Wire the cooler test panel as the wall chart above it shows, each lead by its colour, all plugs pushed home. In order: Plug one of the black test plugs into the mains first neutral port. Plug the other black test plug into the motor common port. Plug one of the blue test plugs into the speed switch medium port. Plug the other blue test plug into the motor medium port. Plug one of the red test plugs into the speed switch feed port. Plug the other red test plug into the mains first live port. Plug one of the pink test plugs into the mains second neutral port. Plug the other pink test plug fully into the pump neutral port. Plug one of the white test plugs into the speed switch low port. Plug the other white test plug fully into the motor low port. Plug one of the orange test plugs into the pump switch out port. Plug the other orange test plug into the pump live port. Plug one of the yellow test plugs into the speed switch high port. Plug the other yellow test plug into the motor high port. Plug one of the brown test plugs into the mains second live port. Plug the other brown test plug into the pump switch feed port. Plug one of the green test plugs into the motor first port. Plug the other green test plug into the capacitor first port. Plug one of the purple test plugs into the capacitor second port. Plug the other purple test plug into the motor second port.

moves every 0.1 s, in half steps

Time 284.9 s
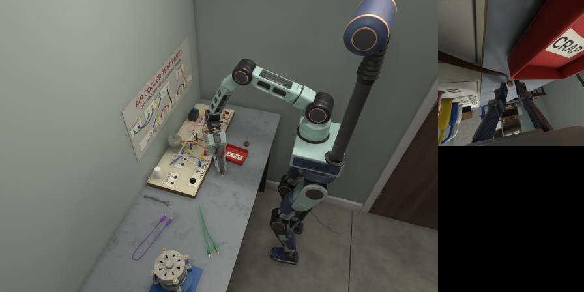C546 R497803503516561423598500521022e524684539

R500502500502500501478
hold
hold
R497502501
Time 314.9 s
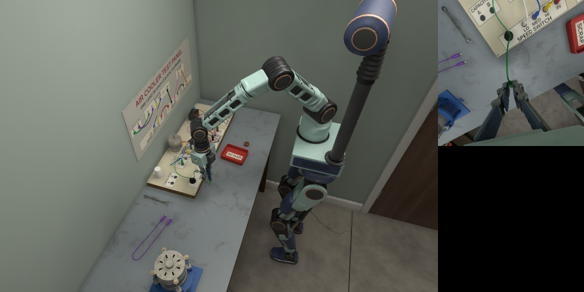C546 R481763456504600496559501580011e548645475

R468478512523504530500
R457484517523506530500
R448494523524506528500
R439502527524506528500
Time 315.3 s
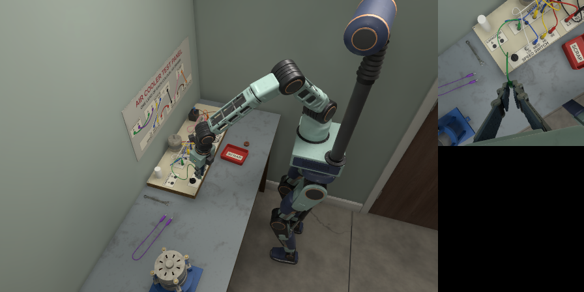C546 R471760460483598514563500578011e555643467

R429512532524508528500
R418520537525510531500
R410526541525508531500
R407532542524508528500
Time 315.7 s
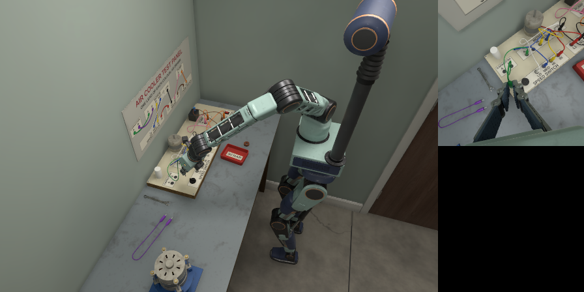C546 R453764468465588532568500574011e553654455

R414544539524508525500
R425558534522508522500
R446570524517506518500
R465578517513504513500
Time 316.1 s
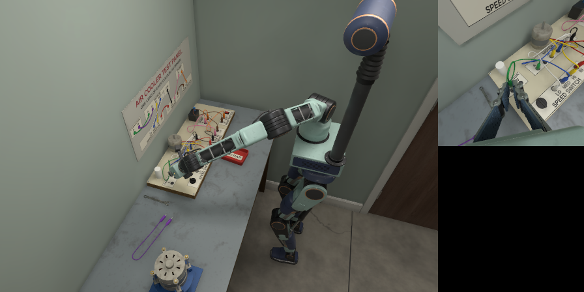C546 R439777474455576546572500570011e546675445

R482568509
R493554507502500504500
R498530503501500503500
hold
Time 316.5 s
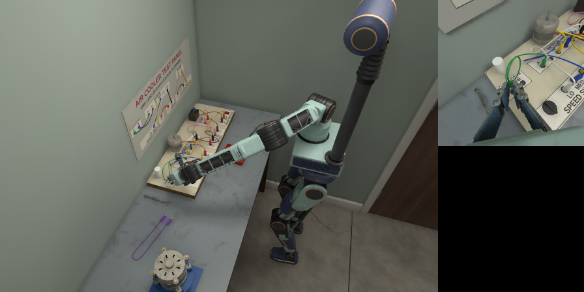C546 R437786475453574548572501570011e544687442

hold
hold
R503504499
R503508495
R504510493
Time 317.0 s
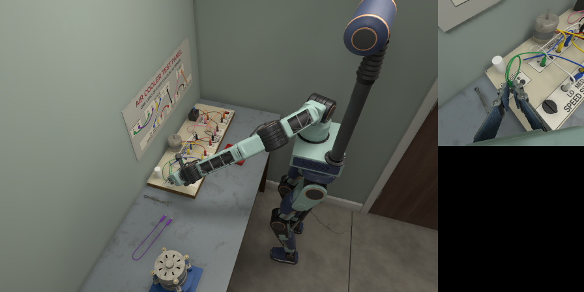C546 R438787474453574548572501569011e544688441

R503510492498500499500
R502510497
R500512500
R500512500
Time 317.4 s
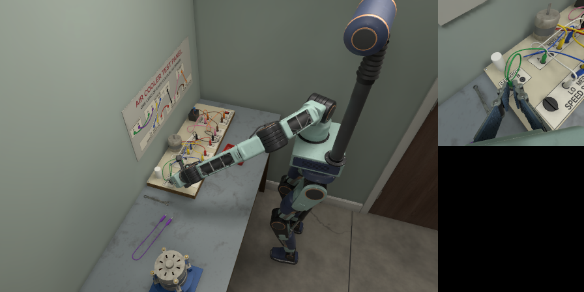C546 R438789474453574548572501569011e544689441

R500512500
hold
hold
R502512501
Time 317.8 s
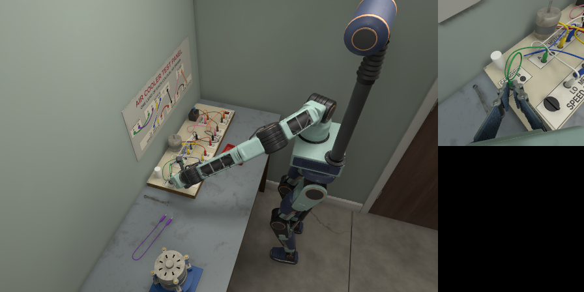C546 R438790473453574548572501570011e544690441

R503518499
R503524499
R504524498
R506526499
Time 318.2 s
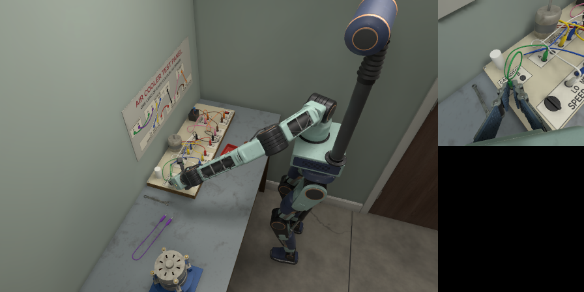C546 R438792473452573548572501569011e544692440

R506530499
R506532499
R504530498
hold
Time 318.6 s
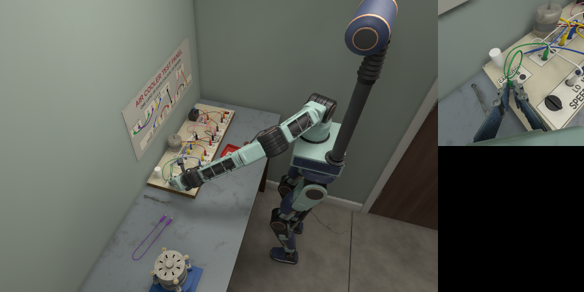C546 R438793473452573549572501570011e544693440

R503526499
R502526501
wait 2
R504524501
R502516501
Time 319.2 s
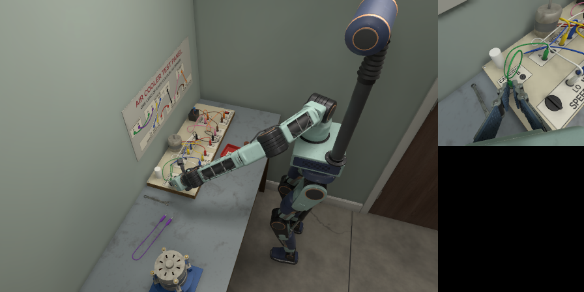C546 R438793473452573548572501570011e544693440

R501508503
R501502503
R501498503
hold
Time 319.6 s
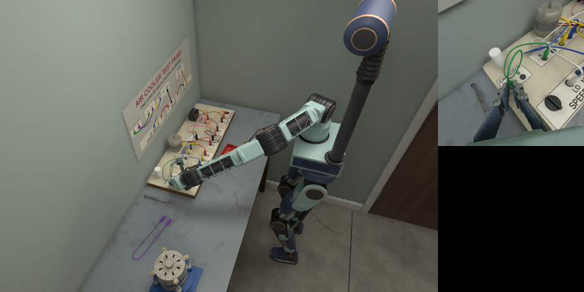C546 R438793473453574548572501570011e543692441

hold
R501498503500500500511
hold
hold
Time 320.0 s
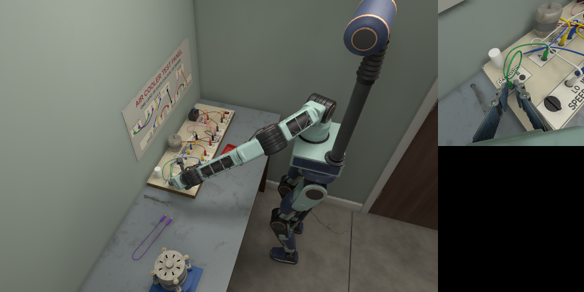C546 R438793474453574548572501570022e543691441

hold
R502488497
R507466490
R512444486
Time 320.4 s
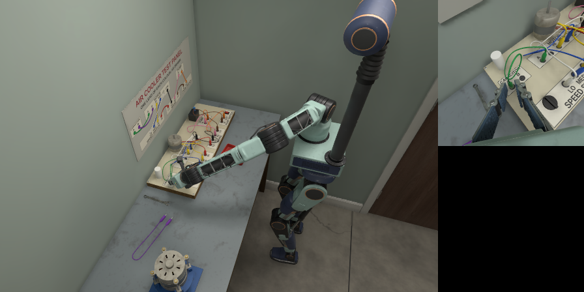C546 R439788472453574547572501570022e544689441

R514430483
R518428488498496496500
R522432496496490492500
R522450507492482487500
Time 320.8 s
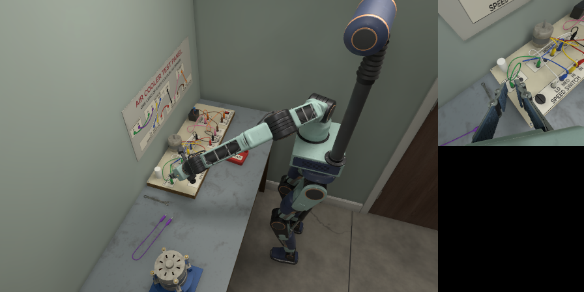C546 R443773471453577543568500574022e550674442

R521474516488476482500
R518488524486472481522
R518492524486472478500
R518490524486472478500
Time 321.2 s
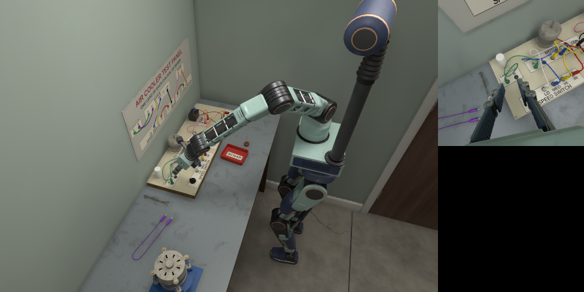C546 R447770476458587526551499586042e547657458

R518488524488472478500
R518490524488472478500
R518490524489470476500
R518488524491472477500
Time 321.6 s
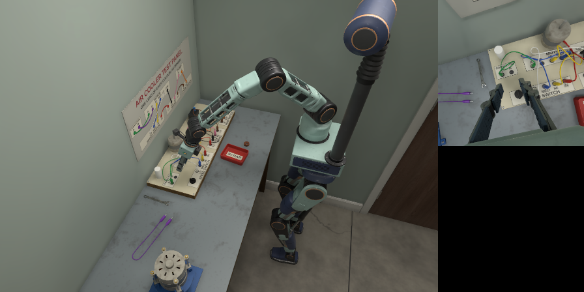C546 R451768481469594511531499595044e542648479

R518488524491472477500
R519490525494472477500
R518492527495472475500
R519490525495472475500
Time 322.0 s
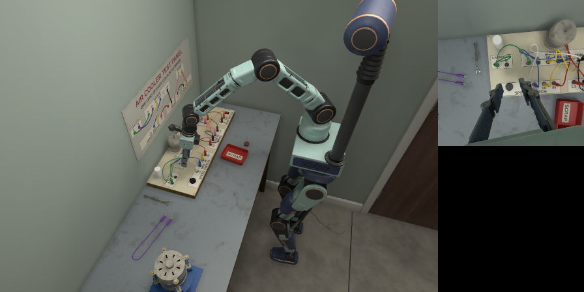C546 R455765486485599502511500599044e539647493

R518490527497472476500
R520490528499470476500
R518492527501470477500
R518490527501472477500
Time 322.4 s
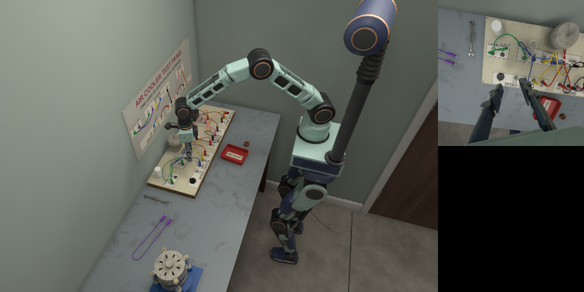C546 R460763492502600500488500599044e535650500

R519490525504472476500
R518490527505472477500
R518492527505472477500
R519490529508472477500
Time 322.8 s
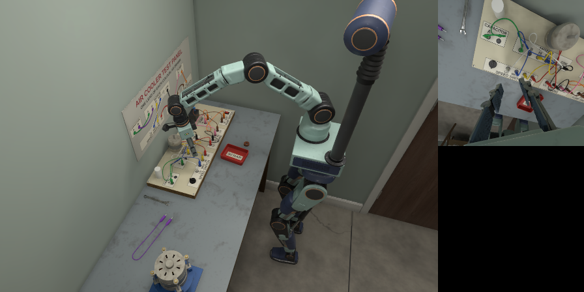C546 R464761498519598506468500595044e531655502

R519490529508472477500
R520492528510472478500
R521494530512472479500
R523496534512474479500
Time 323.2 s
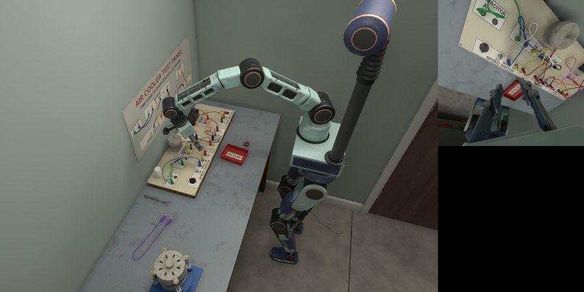C546 R468759505532593519449500586044e527661501

R526500537513474480500
R527504542516474479500
R529508543516476479500
R529514546515478481500
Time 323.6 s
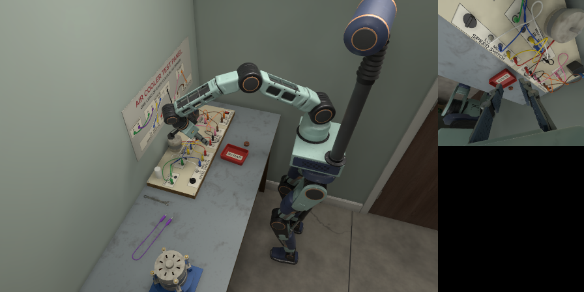C546 R474760514540585535434501575044e526664499

R532518550517478482500
R536520555518478483500
R538524559518478483500
R538528561520480484500
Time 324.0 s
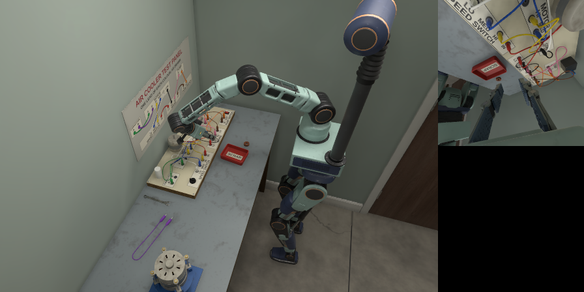C546 R482765526543573552422501563044e525665497

R542532564520480484500
R537530556519484486500
R529524546514488490500
R517514528509492494500
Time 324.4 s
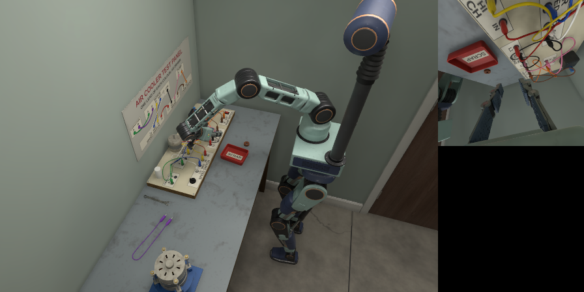C546 R489771537543562565416501554044e524668495

R507506512
hold
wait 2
B500502500
B500505500
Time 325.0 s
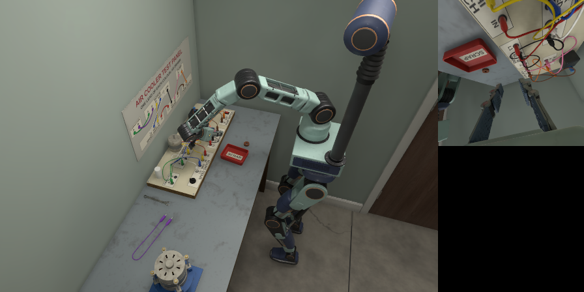C546 R490771538543561566416501554044e524668495

B500508500
B500511500
B500514500
B500516500
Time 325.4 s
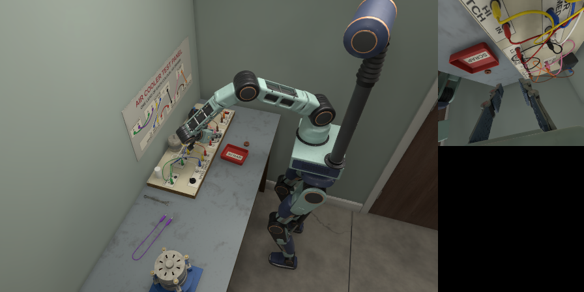C546 R488771534543562566416501554044e522668490

B500518500
B500521500
B500523500
B500526500
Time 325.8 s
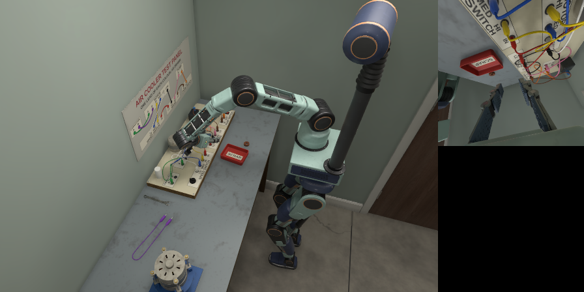C546 R485771525543561566416501554044e519668482

B500528500
B500530500
B500531501
B501533501
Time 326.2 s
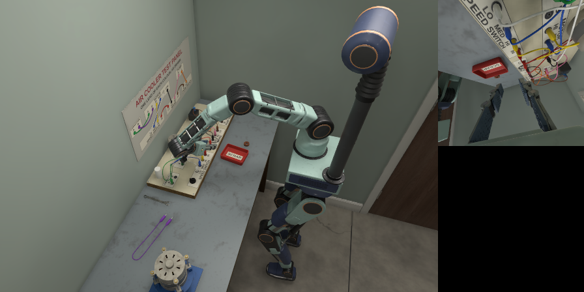C546 R481771513543561566416501554044e515668470

B501534500
B500536500
B500537500
B500538500
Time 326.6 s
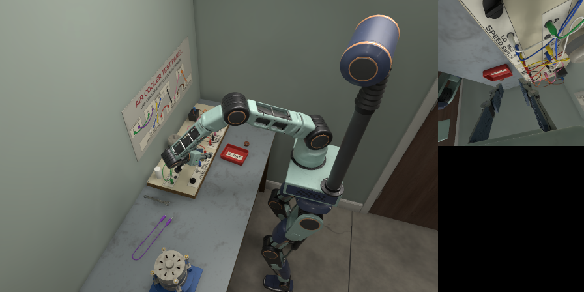C546 R476771498543561566416501554044e510668455

B500538500
B500539500
B500539500
B500540500
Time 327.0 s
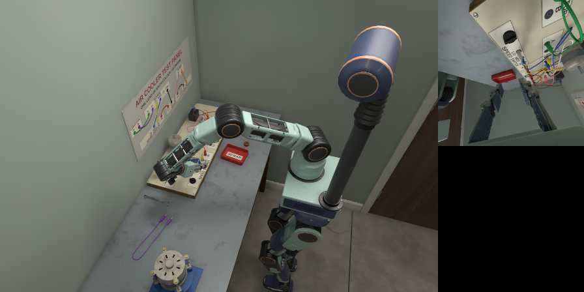C546 R471771482543561566416501554044e505668439

B500540501
B500540501
B500539500
B501539500
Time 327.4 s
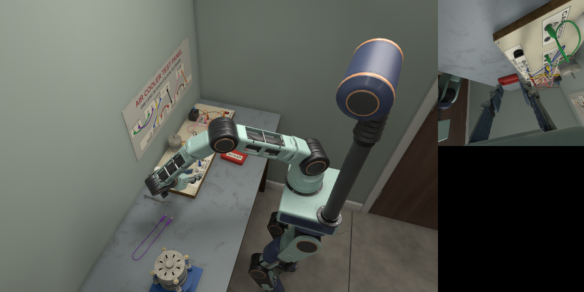C546 R465771466542561566415501553044e499668422

B501538500
B500537500
B500536500
B500535500
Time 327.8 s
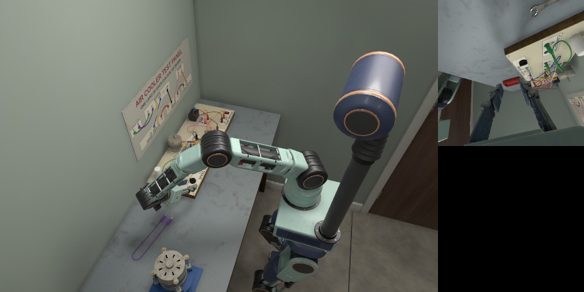C546 R460771450542561566415501553044e494668407

B500533500
B500532500
B500530501
B500529501
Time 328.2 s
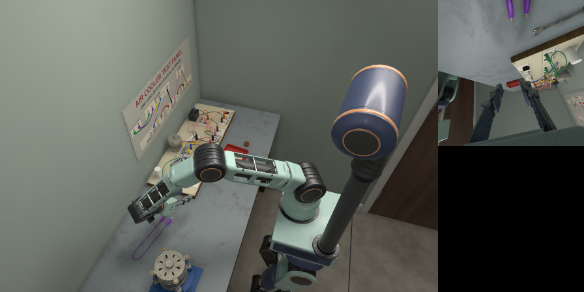C546 R455771437542561567415501553044e490668393

B500526500
B500524500
B500522500
B500520500
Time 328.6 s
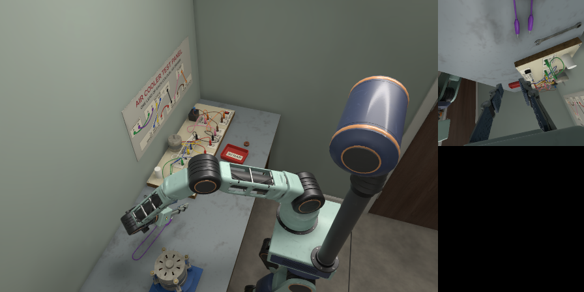C546 R452771426542561567415501553044e486668383

B500517500
B500514500
B500511500
B500509500
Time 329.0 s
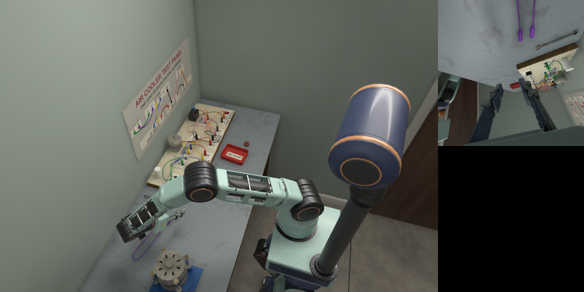C546 R450771420542561567415501553044e484668377

B500507500
hold
hold
hold
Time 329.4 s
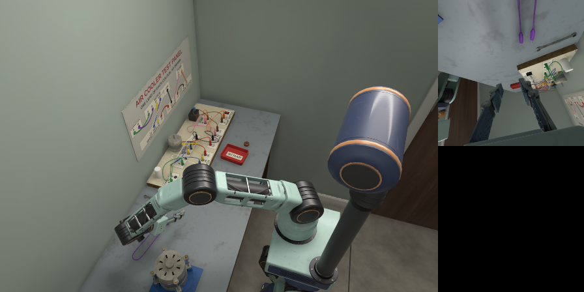C546 R449771419542561567415501553044e484668375

R495500504508500496500
R486506510514500493500
R464534514511500495500
R445562518
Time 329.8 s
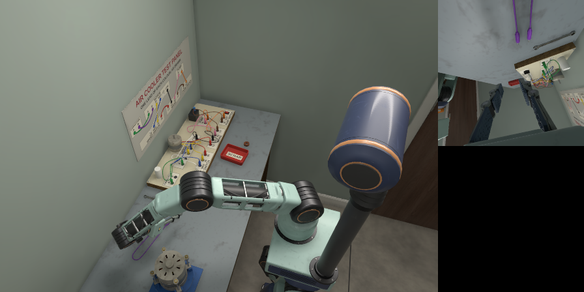C546 R446774420544556570415500553044e480677374

R441582516495500504500
R452584511490498508500
R470570506490498508500
R484552502492498504500
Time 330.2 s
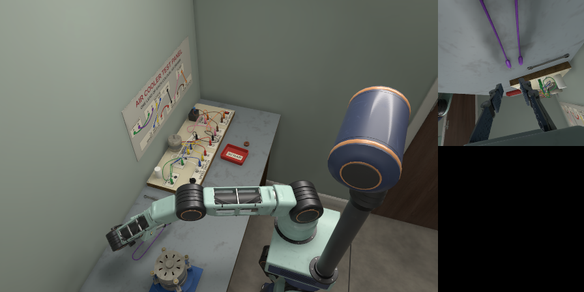C546 R436790423543560568416500554044e475695378

R493528500
hold
R500500500
hold
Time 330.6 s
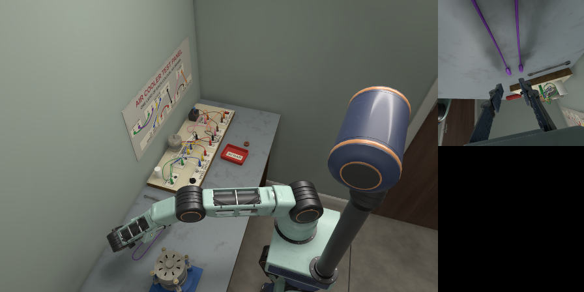C546 R435794423542561567415500553044e475697378

hold
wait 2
R501500498
hold
hold
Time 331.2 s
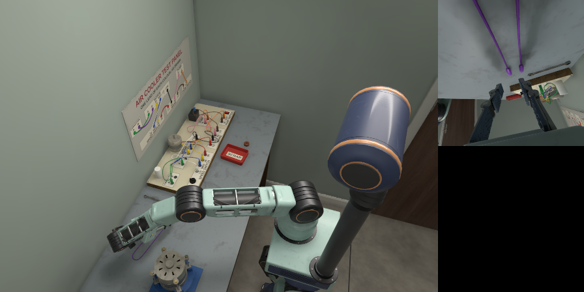C546 R435794423542562567415500553044e475697378

hold
R496514502500500500478
R496526502500498500500
R498532503
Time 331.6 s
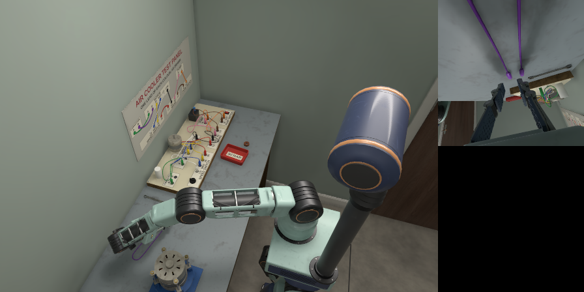C546 R434798423541561567415500552029e475700378

R499528502
R499526502
R499520502
R500512500
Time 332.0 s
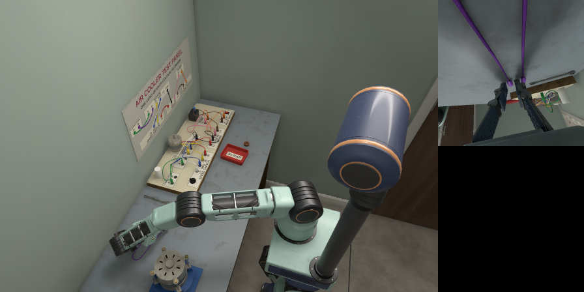C546 R434803423541561567415500552022e474705378

hold
hold
R500500500499500502478
hold
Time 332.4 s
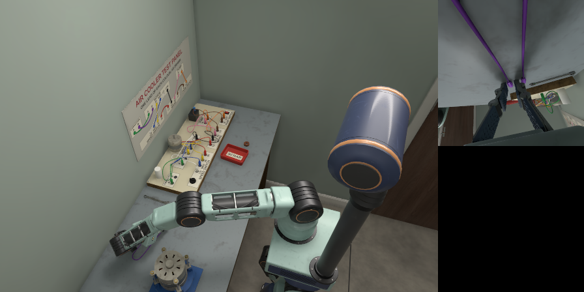C546 R434803423541562567415500552015e474705378

hold
hold
hold
hold
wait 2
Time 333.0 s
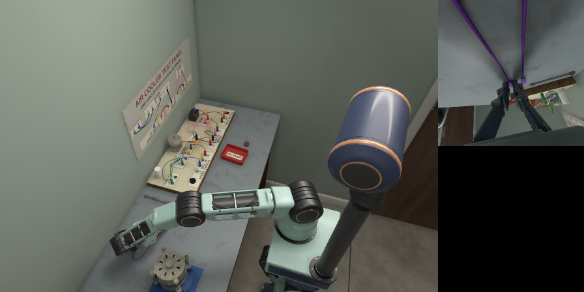C546 R434803423541562567415500552011e474705379

R500476500
R500448500
R500424500
R502410501497500501500
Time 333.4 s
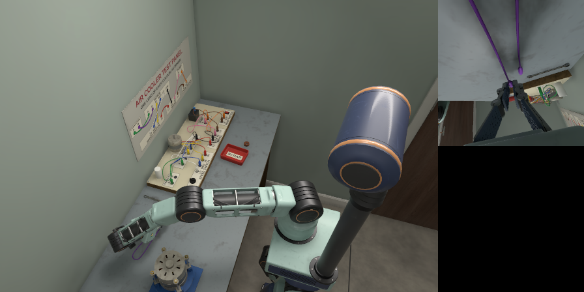C546 R434793423540562567414500552011e475696378

R501400503493500503500
R501396506492500504500
R501396506489502505500
R501396506489502505500
